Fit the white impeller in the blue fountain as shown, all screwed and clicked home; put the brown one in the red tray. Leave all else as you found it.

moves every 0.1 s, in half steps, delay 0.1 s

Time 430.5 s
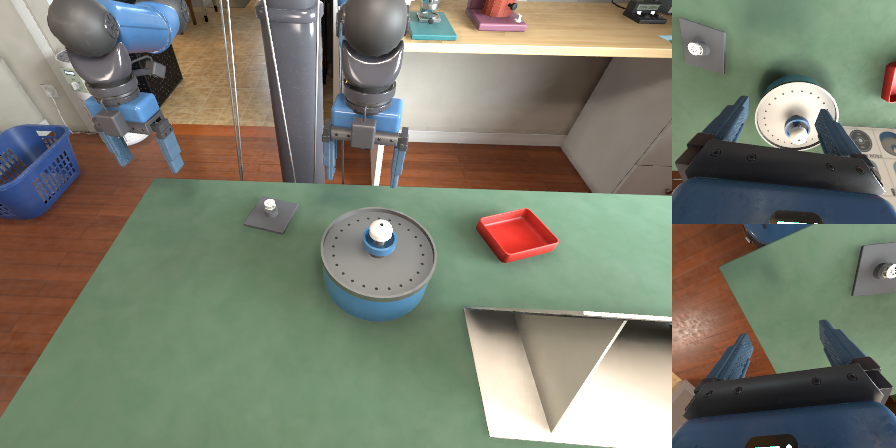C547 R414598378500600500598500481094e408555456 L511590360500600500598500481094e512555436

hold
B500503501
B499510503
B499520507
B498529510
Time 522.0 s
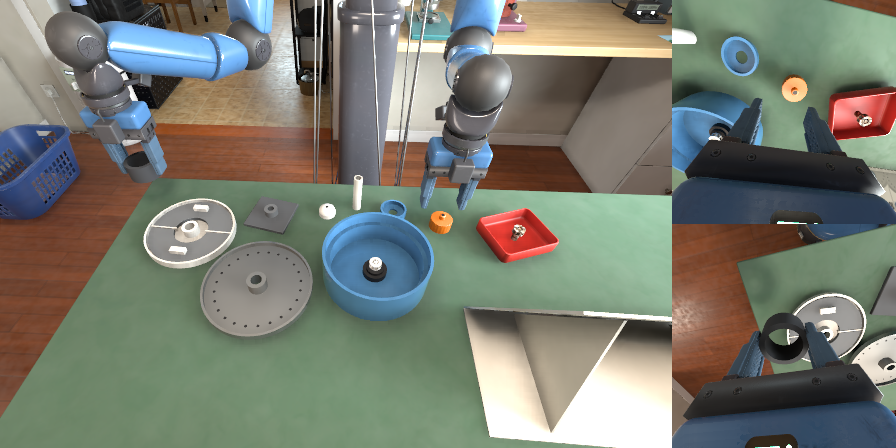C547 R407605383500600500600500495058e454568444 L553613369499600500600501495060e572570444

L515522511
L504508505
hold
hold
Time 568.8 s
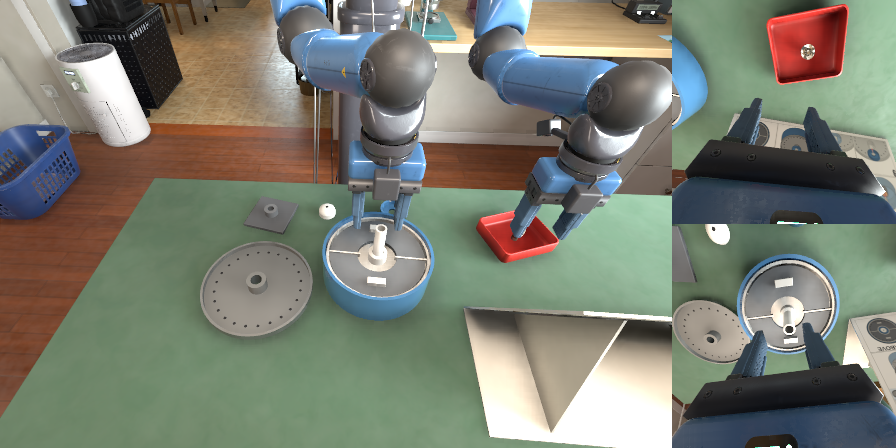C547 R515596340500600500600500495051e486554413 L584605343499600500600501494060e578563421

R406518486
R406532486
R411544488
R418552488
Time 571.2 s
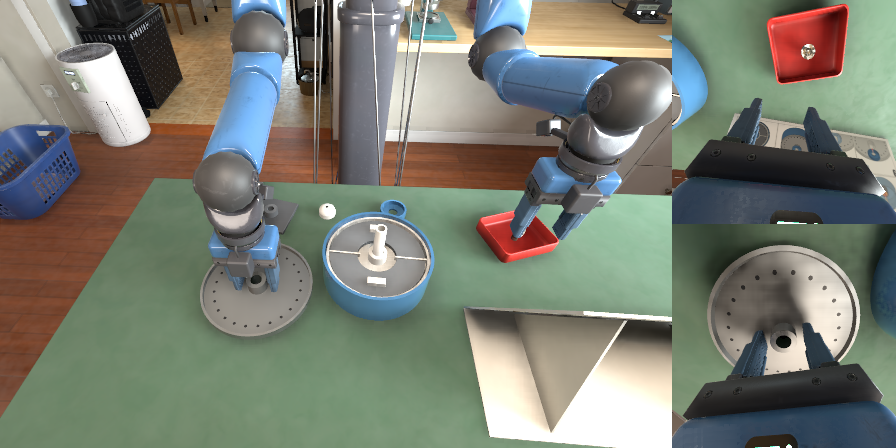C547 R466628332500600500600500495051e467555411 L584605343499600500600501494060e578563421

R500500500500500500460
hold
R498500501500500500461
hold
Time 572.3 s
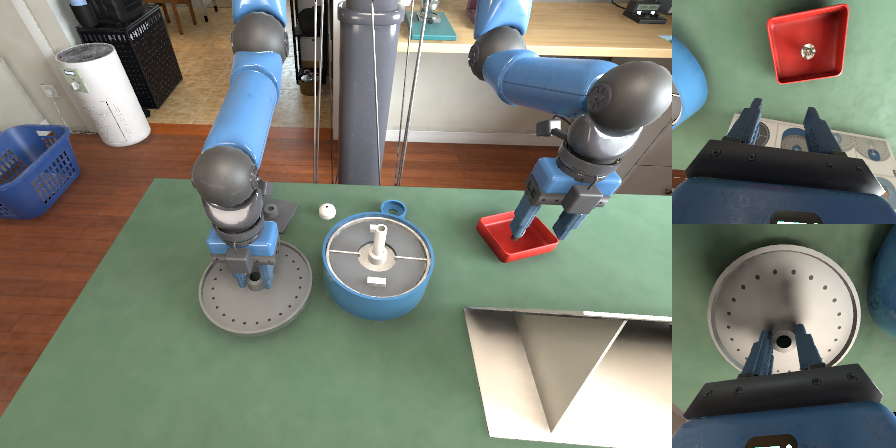C547 R466624332500600500600500495033e467556412 L583605343499600500600501494060e578563421

R512398504
R533398506
R555408508
R575422510
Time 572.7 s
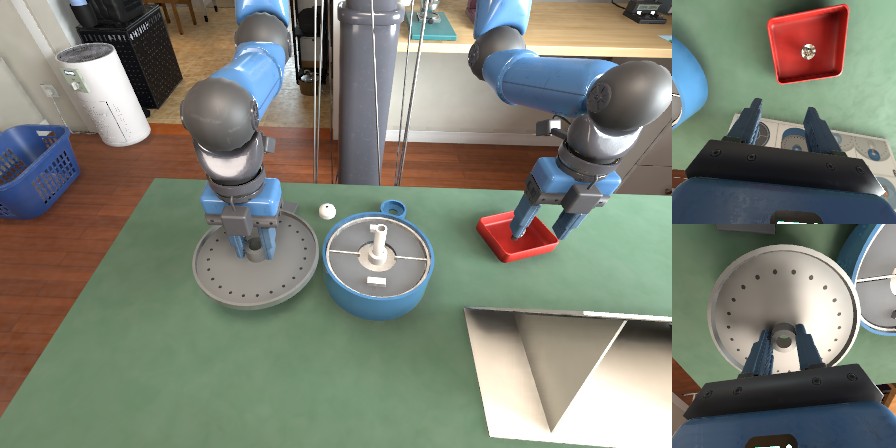C547 R471603333500600500600500495033e468556413 L583605343500600500600500494060e578563421

R588434514
R598452514
R606470516
R608486517
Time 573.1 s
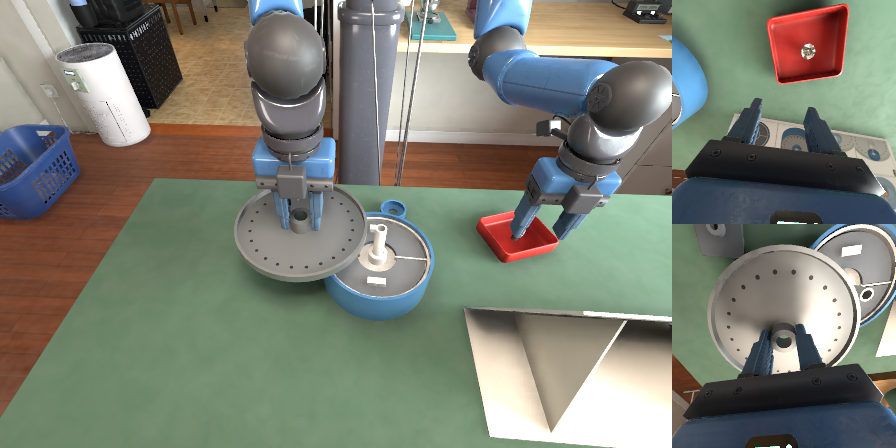C547 R491591336499600500600501495033e476555412 L584605343500600500600500494060e578563421

R608496517
R599500516
R588504514
R556516510
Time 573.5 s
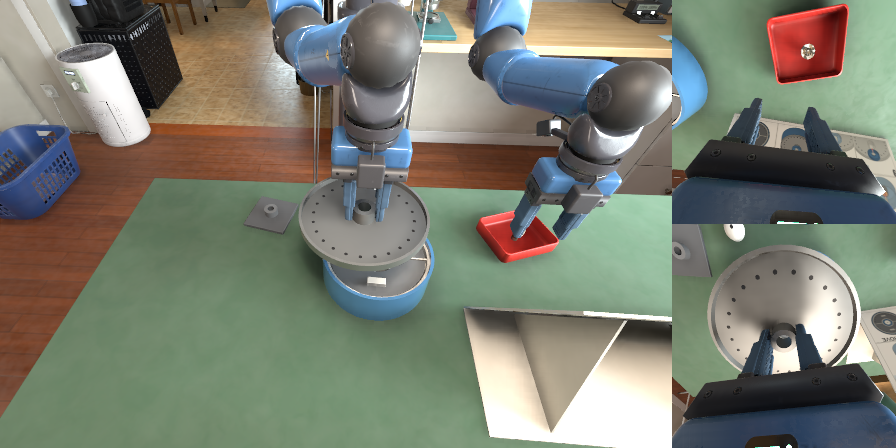C547 R513590339499600500600501495033e485553411 L584605343500600500600500494060e578563421

R524526505
R505518502
hold
hold
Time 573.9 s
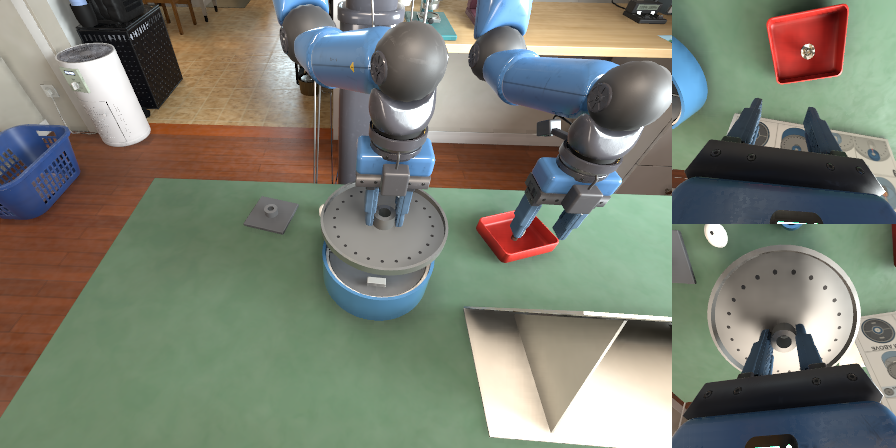C547 R519594340500600500600500495033e488553412 L584605343499600500600501494060e578563421

hold
hold
R500506500
R500514500
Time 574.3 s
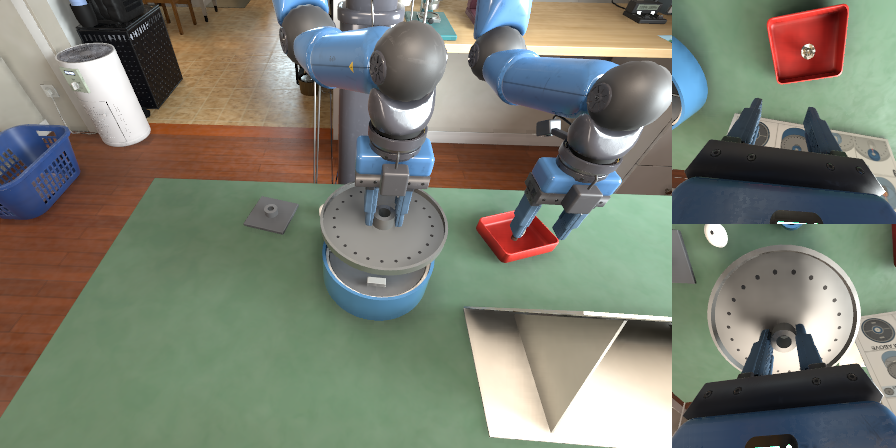C547 R519595340500600500600500495033e488553412 L584605343499600500600501494060e578563421

R498514501
R500508500
R500506500
R500506500
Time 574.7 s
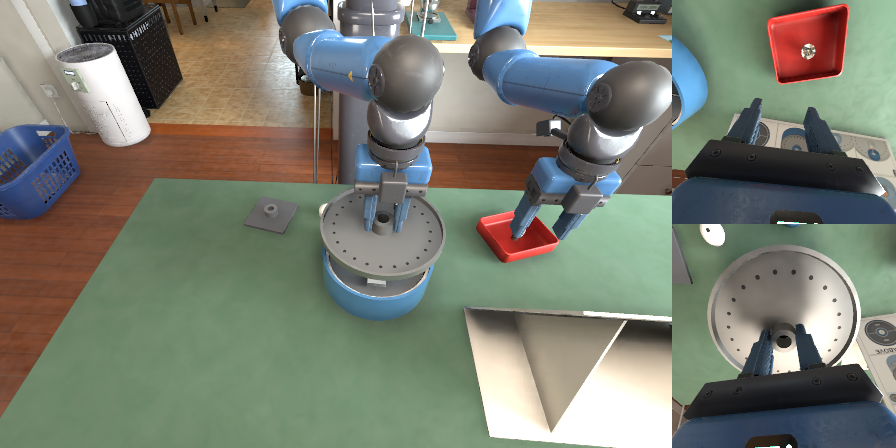C547 R519598340500600500600500495033e488553413 L584605343500600500600501494060e578563421

hold
hold
hold
R500516500
R501534502
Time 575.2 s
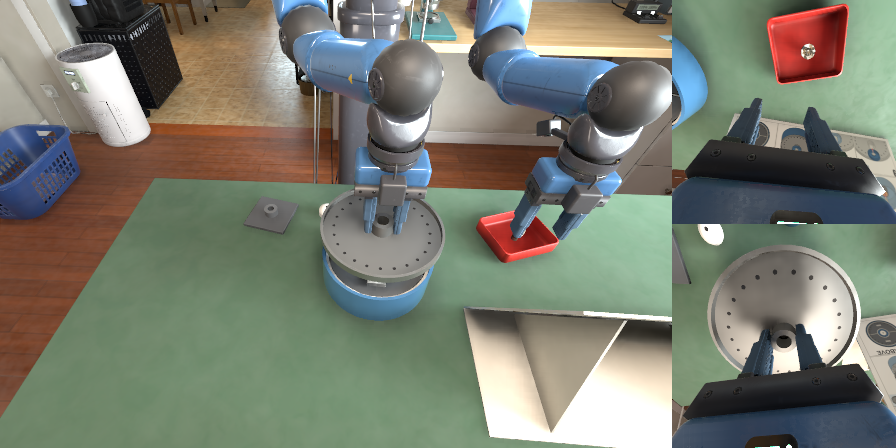C547 R519599340500600500600500495033e488554413 L584605343499600500600501494060e578563421

R501542502
R500544500
R500540500
R498530501
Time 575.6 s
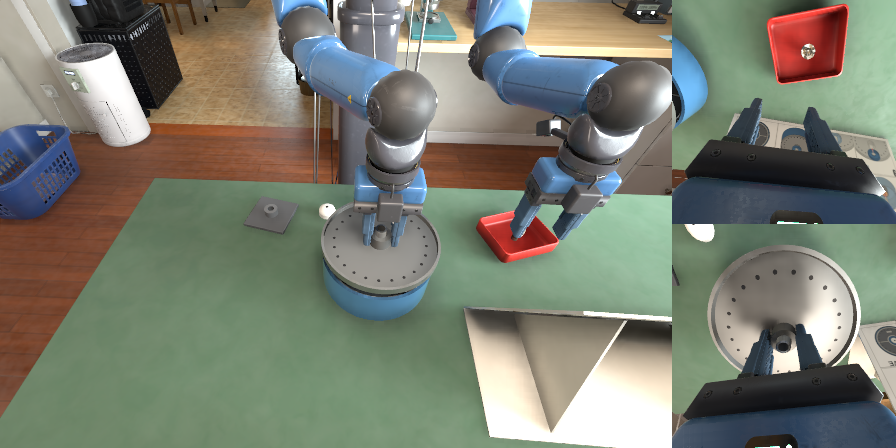C547 R519608340500600500600500495033e488554414 L584605343499600500600501494060e578563421

R500514500
hold
hold
hold
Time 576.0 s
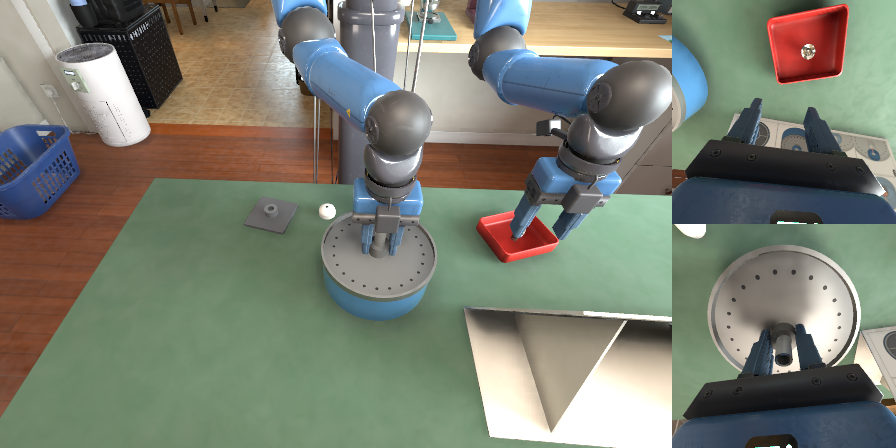C547 R519612340500600500600500495033e488554414 L583605343499600500600501494060e578563421

hold
R501500502500500500517
hold
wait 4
R498486501
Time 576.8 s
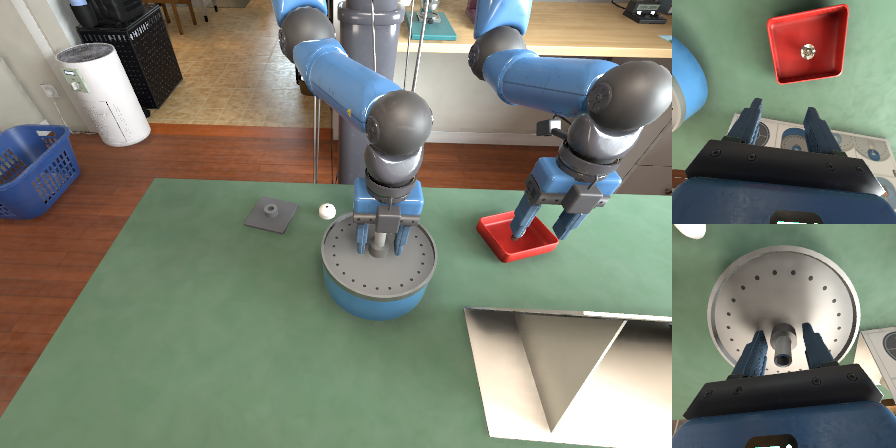C547 R519612340500600500600500495050e488554414 L584605343499600500600501494060e578563421

R498462501
R500440500
R500426500
R504432509500500500520
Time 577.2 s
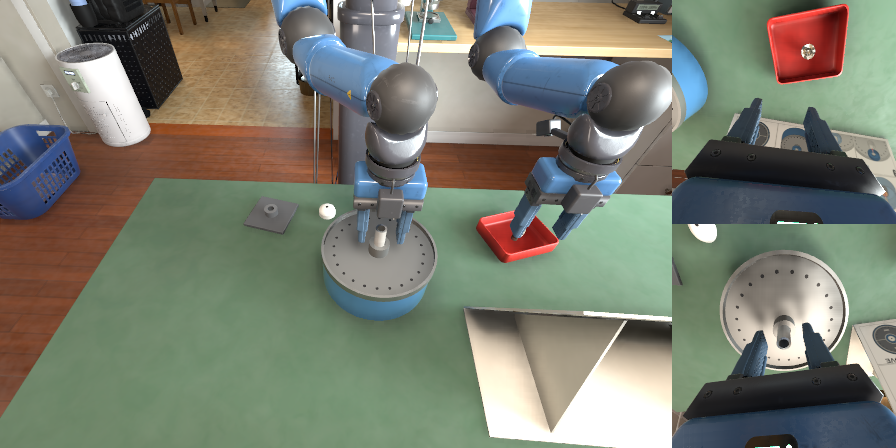C547 R519602340500600500600500495050e488554413 L584605343499600500600501494060e578563421

R507452523
R514474544
R523490566
R524502575
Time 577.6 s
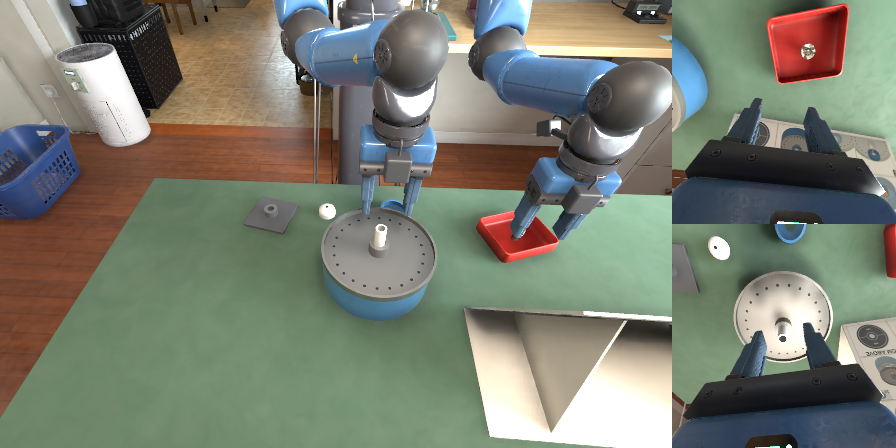C547 R521593347500600500600500495060e488555416 L584605343499600500600501494060e578563421

R521510567
R523518566
R524524576
R525524578
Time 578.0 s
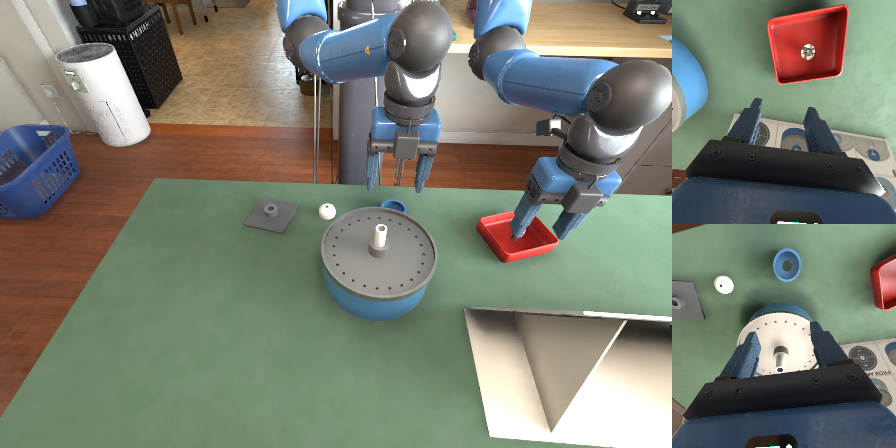C547 R526596363500600499600500495070e487561427 L584605343499600500600501494060e578563421

R523520568
R519530557
R515552548
R511572532
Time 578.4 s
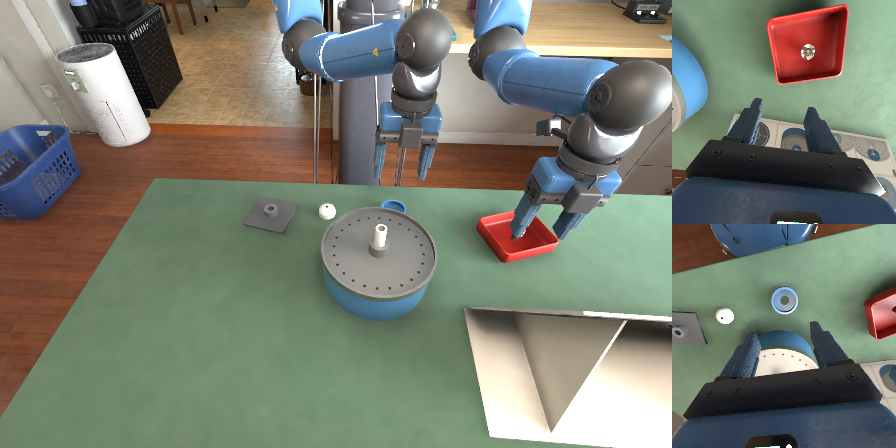C547 R531603377500600499600500495070e485566437 L584605343499600500600501494060e578563421

R505586517
R501578508
R501558502
R500534500
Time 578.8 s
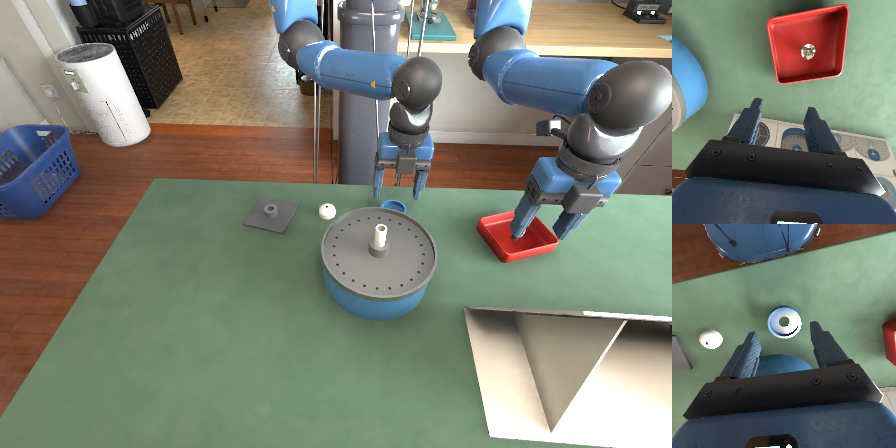C547 R532619381500600500600500495070e482567443 L584605343500600500600501494060e578563421

R501514502
hold
hold
hold
hold
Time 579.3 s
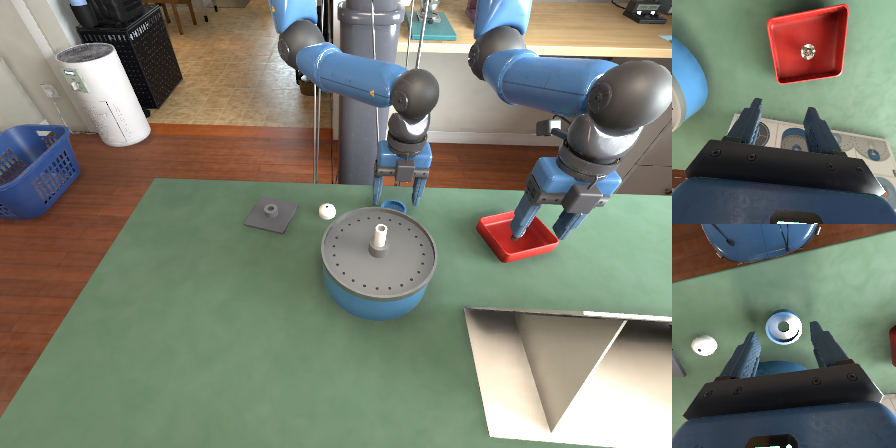C547 R532623381500600500600500495070e482567443 L584605343499600500600501494060e578563421

R499518498
R501534497
R500536500
R500528500
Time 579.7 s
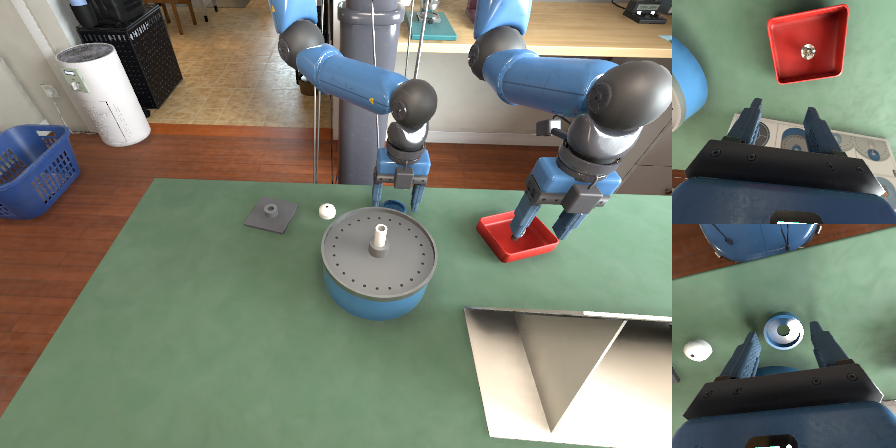C547 R532627380500600500600500495070e482567443 L584605343499600500600501494060e578563421

R500516500
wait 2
R501500502500500500460
R501500502500500500460
R500500500500500500460
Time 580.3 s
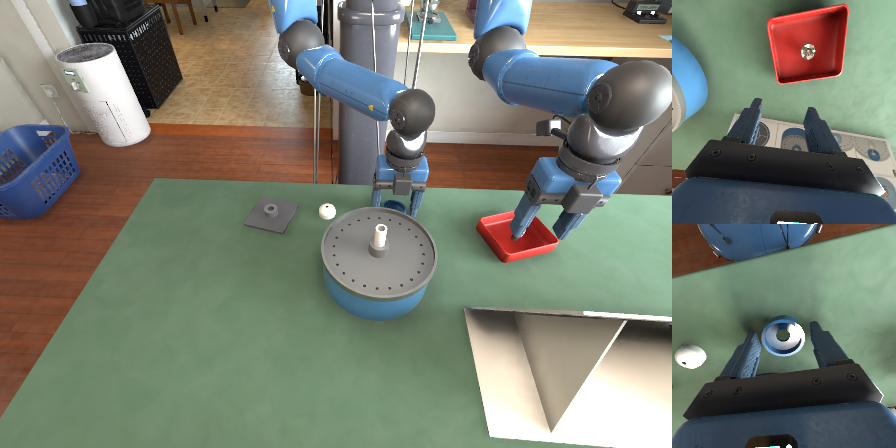C547 R532630381500600500600500495070e482567443 L584605343499600500600501494060e578563421

hold
R500500500500500500460
R500498500500500500490
R500498500500500500490
R500500500500500500490
hold
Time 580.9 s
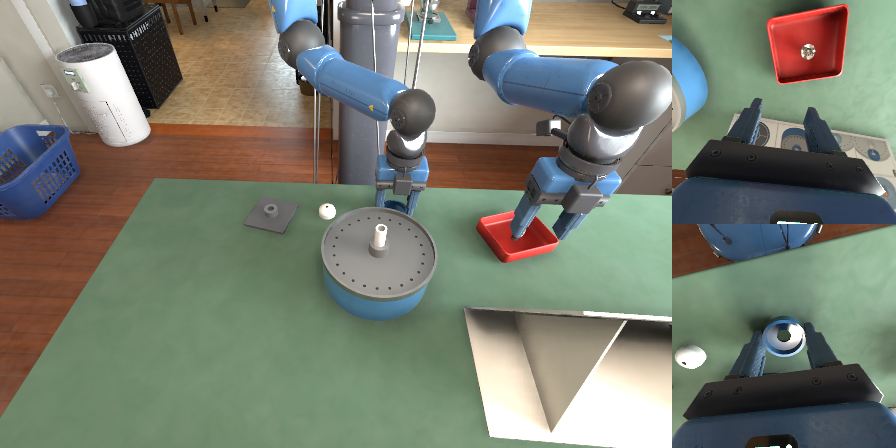C547 R532631381500600500600500495055e482567443 L584605343499600500600501494060e578563421

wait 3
R500474500
R499448498
R496426491
R492412481
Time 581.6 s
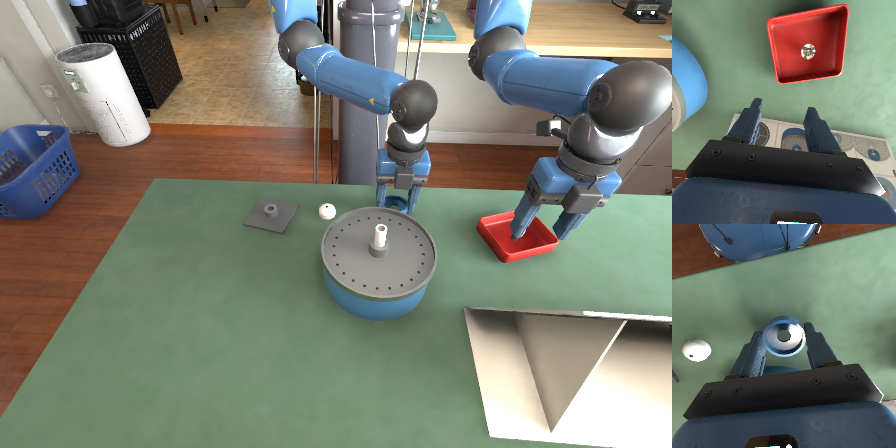C547 R532625380500600500600500495055e482567443 L584605343499600500600501494060e578563421

R490404470
R486408456
R479422437
R472440421
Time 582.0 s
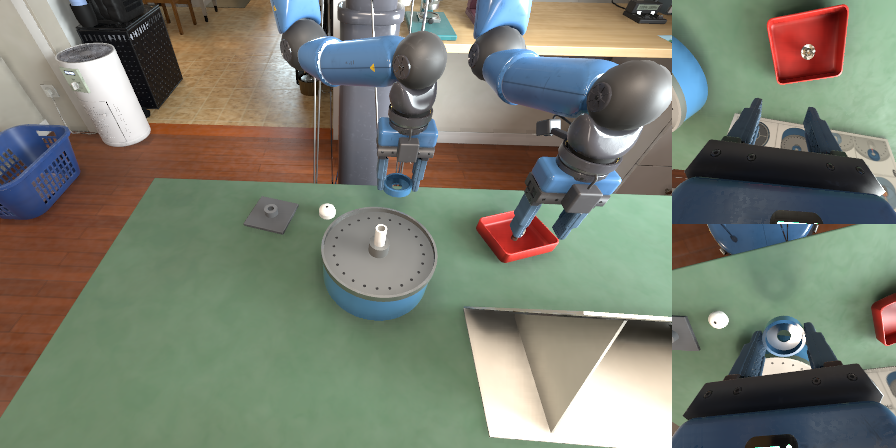C547 R529603372500600500600500495055e486564434 L584605343499600500600501494060e578563421

R470456411
R468468405
R469480407
R472492414
